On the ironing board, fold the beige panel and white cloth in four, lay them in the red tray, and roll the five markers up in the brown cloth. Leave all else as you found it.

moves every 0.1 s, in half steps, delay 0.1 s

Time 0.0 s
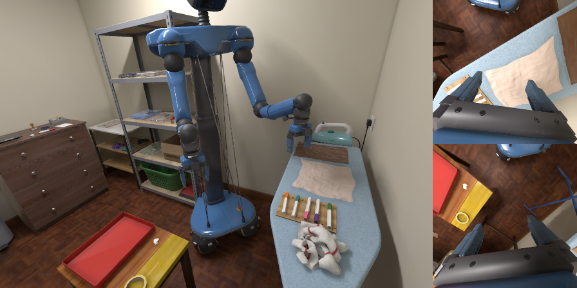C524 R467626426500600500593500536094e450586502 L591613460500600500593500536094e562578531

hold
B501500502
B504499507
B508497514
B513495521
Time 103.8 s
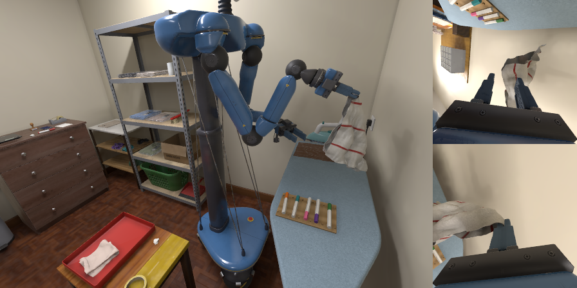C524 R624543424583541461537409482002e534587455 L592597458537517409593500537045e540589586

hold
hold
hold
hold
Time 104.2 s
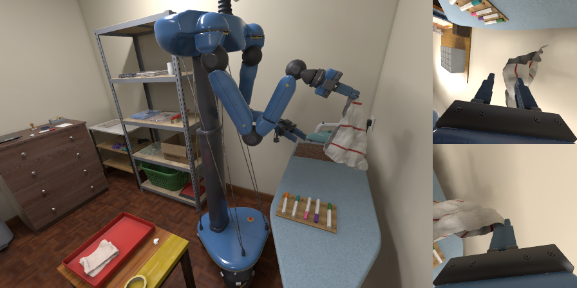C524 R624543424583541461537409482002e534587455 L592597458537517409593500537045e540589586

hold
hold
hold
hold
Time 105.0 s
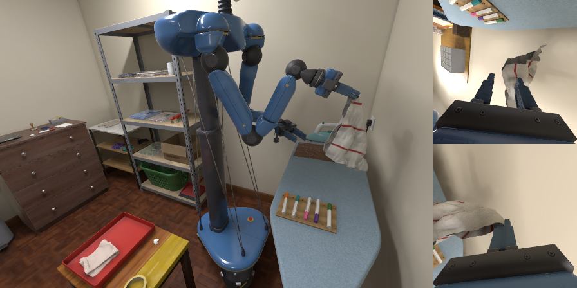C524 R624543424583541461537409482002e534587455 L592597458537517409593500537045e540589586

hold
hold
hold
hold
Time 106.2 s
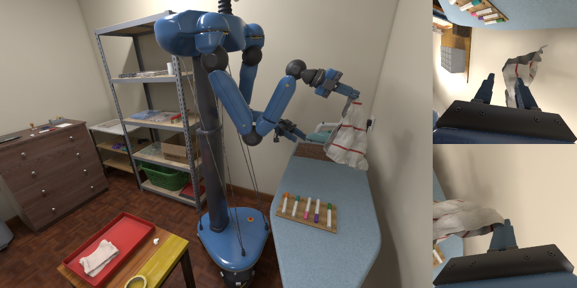C524 R624543424583541461537409482002e534587455 L592597458537517409593500537045e540589586

hold
hold
hold
hold
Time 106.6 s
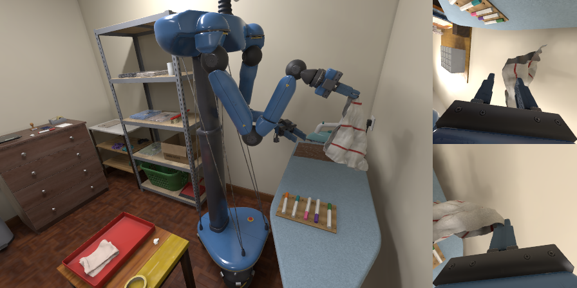C524 R624543424583541461537409482002e534587455 L592597458537517409593500537045e540589586

hold
hold
L501502492502498496497
L502506481502496494493
L503508468501494492500
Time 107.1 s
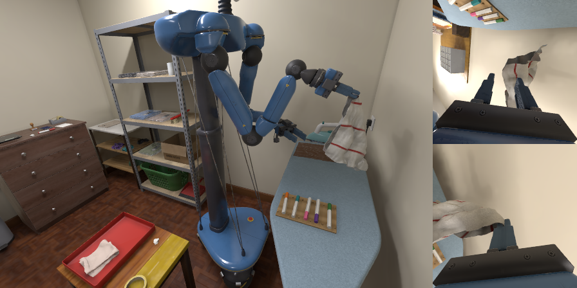C524 R624543424583541461537409482002e534587455 L592597457537517409593499538045e541589585

L505510463501494487496
L506510461501494487500
L508510462501492487496
L509508463502492486500
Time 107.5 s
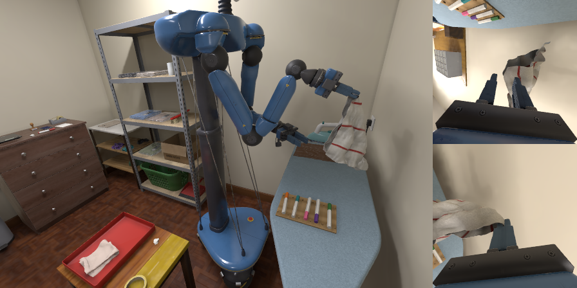C524 R624543424583541461537409482002e534587455 L593600448543514411590490542031e547592577

L511508464502494486496
L511506464501494487500
L513506464503492488500
L515506465502494490500
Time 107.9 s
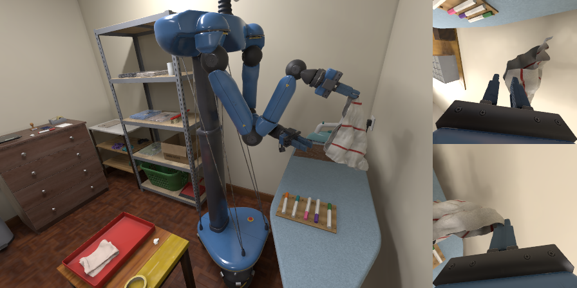C524 R624543424583541461537409482002e534587455 L595601441549511413587481546026e549594570

L518506464501496492500
L519504465
L521502467501498498497
L521502467
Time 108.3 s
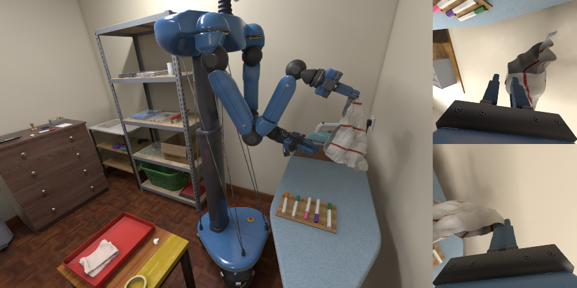C524 R624543424583541461537409482002e534587455 L599603433552509415584476549026e551595561

L521504467
L521504466
L519504467
L516502474
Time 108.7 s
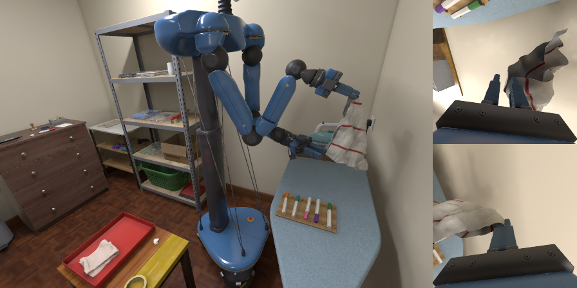C524 R624543424583541461537409482002e534587455 L604603426553509416583475550023e553595553

L510502482
hold
L500500500
hold
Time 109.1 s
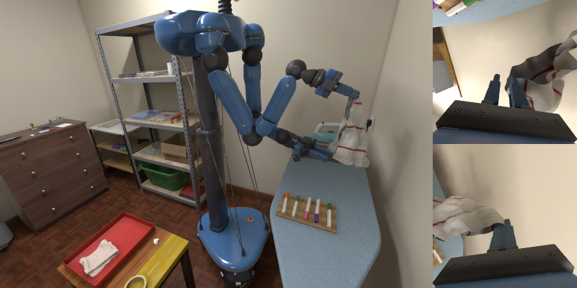C524 R624543423583541461537409482002e534587455 L607604421553509416583475549023e554595548

hold
hold
hold
hold
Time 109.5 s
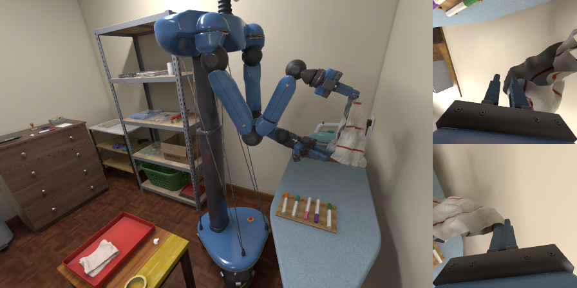C524 R624543424583541461537409482002e534587455 L607604422553509416583475549023e554595548

hold
hold
hold
hold
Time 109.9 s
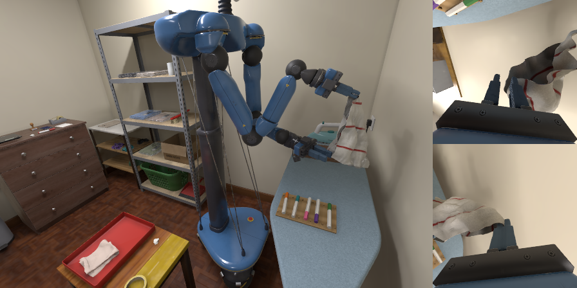C524 R624543424583541461537409482002e534587455 L607604422553509416583475549023e554595548

hold
hold
hold
hold
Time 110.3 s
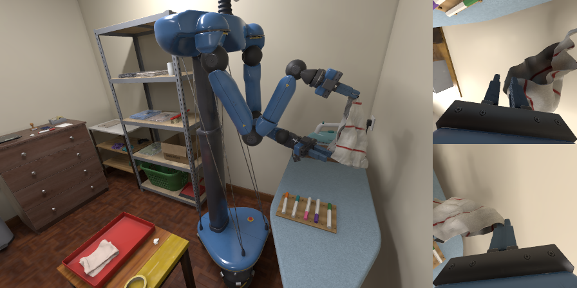C524 R624543424583541461537409482002e534587455 L607604422553509416583475549023e554595548

hold
hold
hold
hold
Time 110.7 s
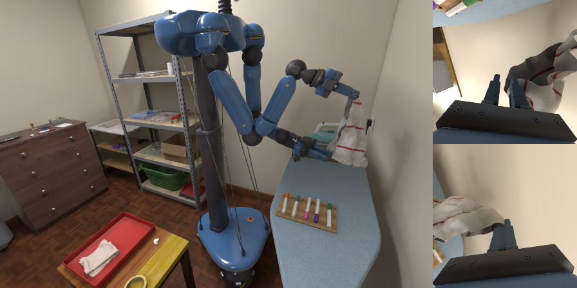C524 R624543424583541461537409482002e534587455 L607604422553509416583475549023e554595548

hold
hold
hold
hold
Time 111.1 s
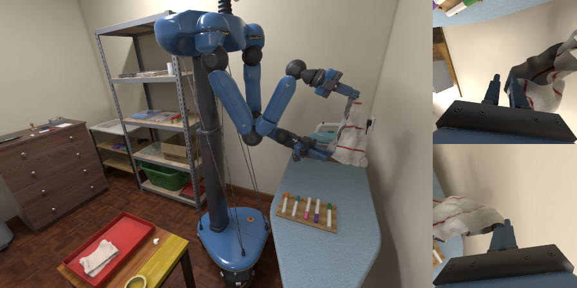C524 R624543424583541461537409482002e534587455 L607604422553509416583475549023e554595548

hold
hold
hold
hold
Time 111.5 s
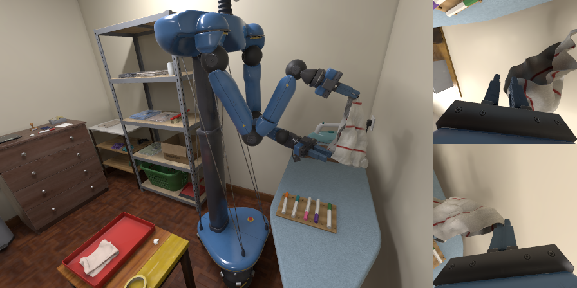C524 R624543424583541461537409482002e534587455 L607604422553509416583475549023e554595548

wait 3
L500504500496500505500
L500508500492500509500
L498510499486500512500
L498512499484500513500
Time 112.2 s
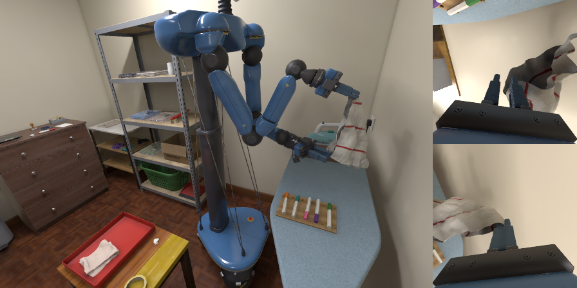C524 R624543424583541461537409482002e534587455 L607605422553508415584480550023e554595548

L498512499483500514500
L498508499483500514500
L498506499485500515500
L502504496486500512500
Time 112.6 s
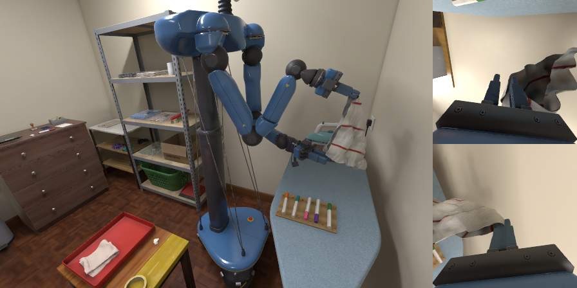C524 R624543424583541461537409482002e534587455 L606607421552502415585497552023e554594548

L503500493491500507500
L507500490
L505500493
hold
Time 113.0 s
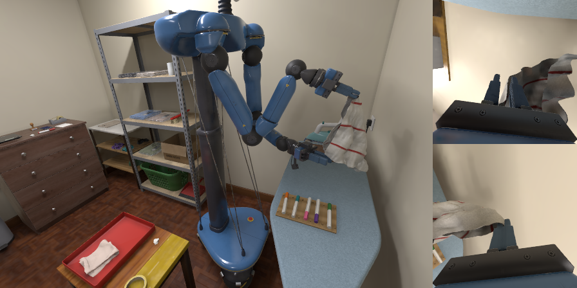C524 R624543424583541461537409482002e534587455 L607608420552500415585504552023e555594546

hold
hold
hold
hold
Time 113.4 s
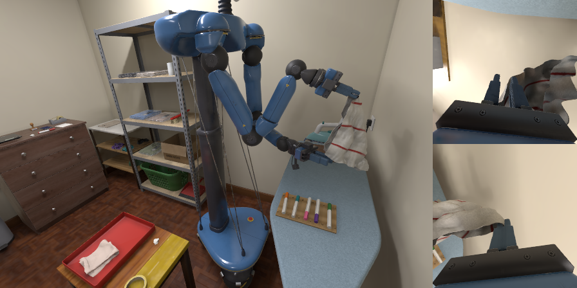C524 R624543424583541461537409482002e534587455 L607608420552500415585504552023e555594546

hold
hold
hold
hold
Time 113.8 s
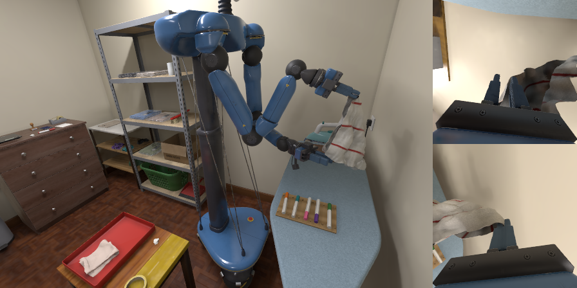C524 R624543424583541461537409482002e534587455 L607608420552500415585504552023e555594546

hold
hold
hold
hold
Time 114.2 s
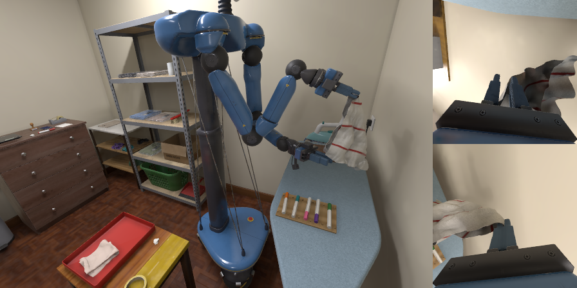C524 R624543424583541461537409482002e534587455 L607608420552500415585504552023e555594546

hold
hold
hold
hold
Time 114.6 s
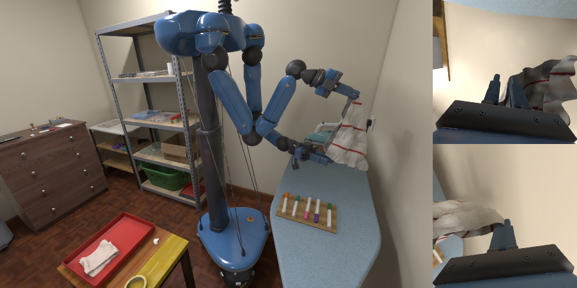C524 R624543424583541461537409482002e534587455 L607608420552500415585504552023e555594546

hold
hold
hold
hold
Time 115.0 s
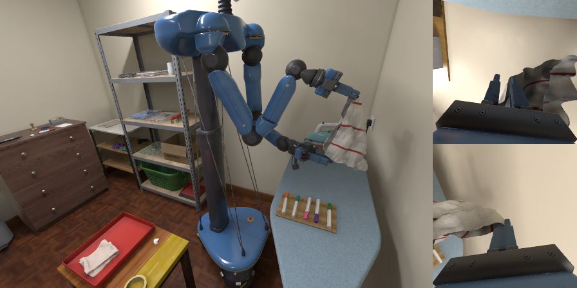C524 R624543424583541461537409482002e534587455 L607608420552500415585504552023e555594546

hold
hold
hold
hold
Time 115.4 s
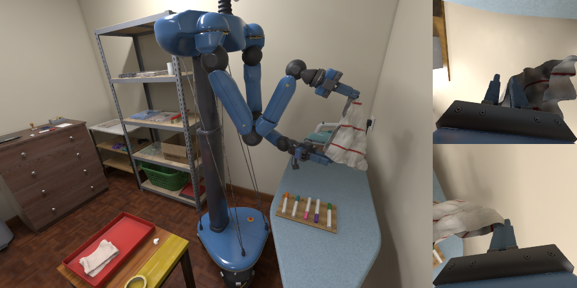C524 R624543424583541461537409482002e534587455 L607608420552500415585504552023e555594546

hold
hold
L504496502500500500489
L505494504
L502492505
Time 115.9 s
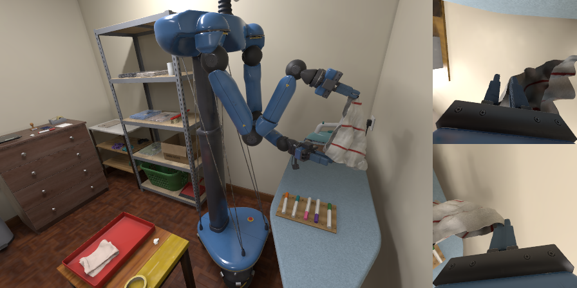C524 R624543424583541461537409482002e534587455 L608608420552500415585504552023e555594546

L500490504
L498490504
L497492501500500500488
L497492501
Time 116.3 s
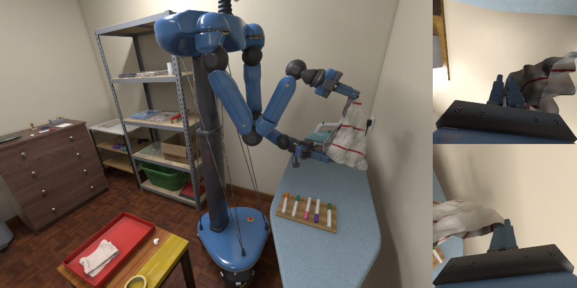C524 R624543424583541461537409482002e534587455 L608606421552500415585504552012e555594547

L500494500
L500496500
L500498500
hold
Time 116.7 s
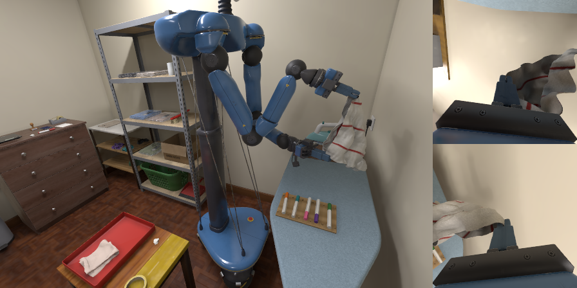C524 R624543424583541461537409482002e534587455 L608605421552500415585504552002e555594547

hold
hold
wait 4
R496502498496494498500 L492494509506502496500
R493504497492490499500 L481490520509504493500
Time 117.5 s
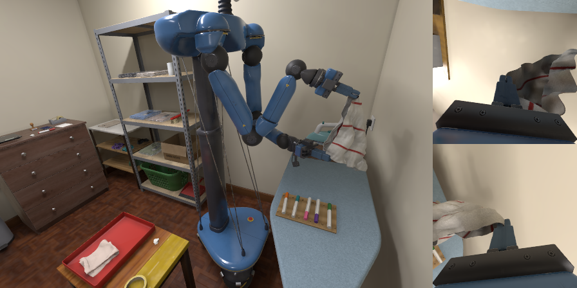C524 R624543424583541462537409482002e534587455 L608604421552500414585503552002e555594547

R489506495489484500500 L472486529513504490500
R485508494487480499500 L471482538516506487500
R485510496487480499500 L473478538520508485500
R485510496487480499500 L479478534520508485500
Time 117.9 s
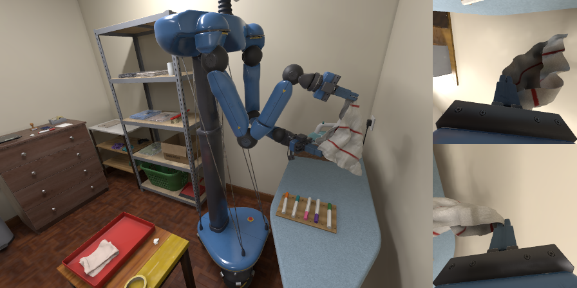C524 R621545422588537469538407495002e528589454 L602601428549506413587491548002e552595555

R486510496487478499500 L488480532517508486500
R488512497486478498500 L497480532517508486500
R488512497486480498500 L502478531520508485500
R486512498487480501500 L504478532520508485500
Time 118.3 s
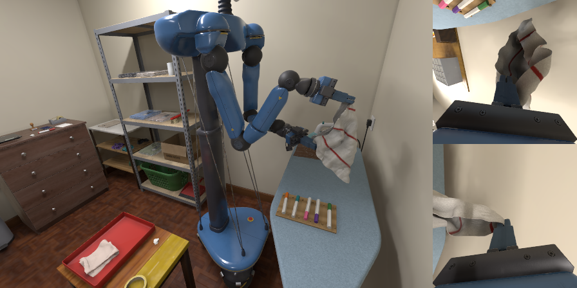C524 R618547421592533480536407511002e521591453 L600597435544513411588475540002e550595563

R486510498487480501500 L507476534519510486500
R486510498487478499500 L509476534519510486500
R486512498486478498500 L511476535520508485500
R486512498486480498500 L513476536518508484500
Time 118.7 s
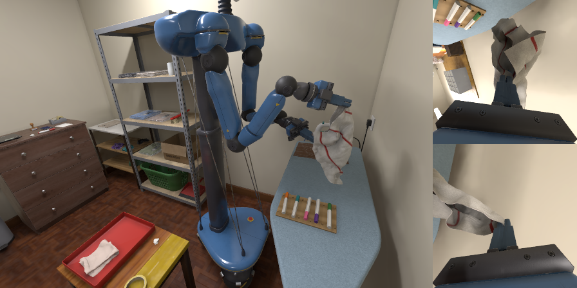C524 R615550421595532492533409526002e516592452 L601592443540522411587461529002e548594567

R487512501487480499500 L514476539517508486500
R487512501487480499500 L516476539519508486500
R488514502487478501500 L519476537519508486500
R488514503487478501500 L519476537519508486500
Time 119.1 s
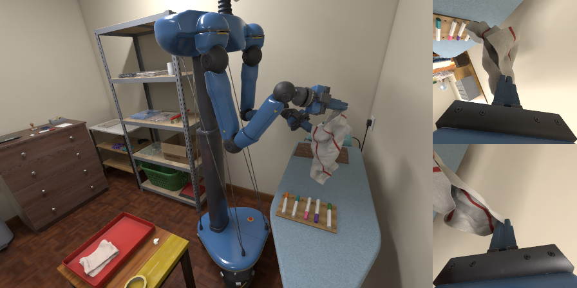C524 R612553421595530503527412540002e513593452 L604586451537530412584448517002e545594569

R488514503487480499500 L520478535519506486500
R488516503487480499500 L521478533517508486500
R489516506487480499500 L525476533517508486500
R489516506487480499500 L527476533519506486500
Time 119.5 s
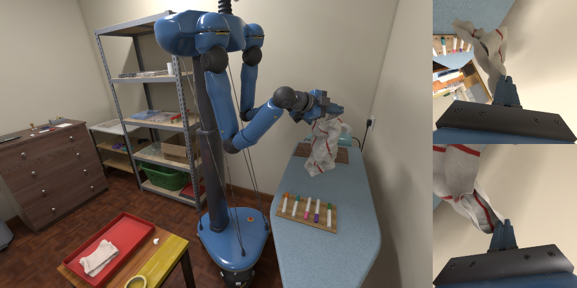C524 R609556422594531515519417552002e511593451 L609581459535538415578438505002e544594567

R489518506487480501500 L530478532519506486500
R489520506485480500500 L532478531519508486500
R489520506486480498500 L535478530519508486500
R489520506487480499500 L536478528517508486500
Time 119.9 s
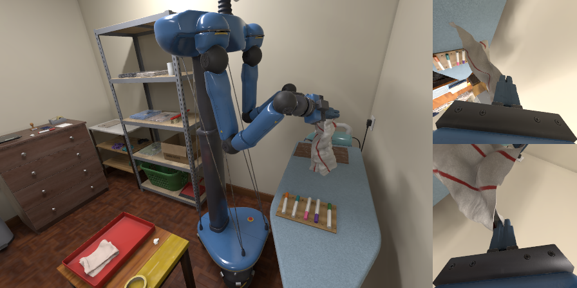C524 R607561423590533528508424564002e510593450 L617576467535548419570430489002e549595559

R488520508487480501500 L540478528517508486500
R486522507487480501500 L542478529518506488500
R487522505487480499500 L545476528518506488500
R489520506487480499500 L544478525516508487500
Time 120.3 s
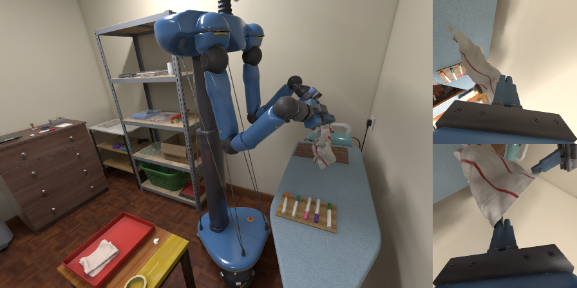C524 R604565425586535536499430571002e510593450 L624571473536554424563426478002e555595553

R491518505491484501500 L534484521514506488500
R494512504494490499500 L524488515510504491500
R495506502496494500500 L512494507506502496500
L503496503
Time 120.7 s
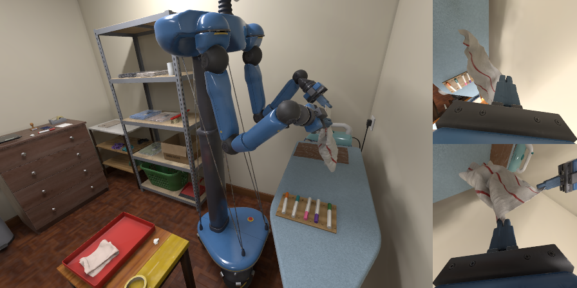C524 R602568426582537543490435575002e510593449 L631568477536558427556424468002e564594548

R497498501500500500500
R500498500
hold
hold
